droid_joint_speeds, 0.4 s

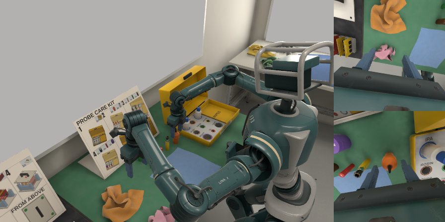R joints 100 6 -109 73 -77 76 -117, 505 8 875, 1 -1 -100, 3 -100 2, 58. L joints 128 80 -106 101 -79 110 -157, 380 441 1048, 1 1 -100, 0 -100 -1, 69. Torso joints 331. Base. Camera -109 932 1753, 49 -67 -56, -81 -59 0

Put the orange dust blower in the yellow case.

[-0.07, -0.01, -0.03, -0.02, -0.05, -0.06, 0.00, 0.50, 0.00, 0.00, 0.00, 0.00, 0.00, 0.00, 0.00, 0.37, 0.000, 0.000, 0.000, 0.000]
